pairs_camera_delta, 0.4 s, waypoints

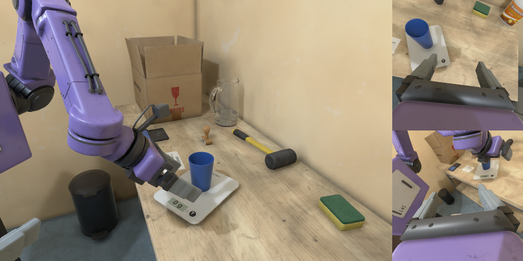R -255 110 308, 15 -15 98, 95 31 -9, 94. L -29 102 516, 63 51 59, 44 39 -81, 94. Camera 501, -1 -90 -44

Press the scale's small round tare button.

done
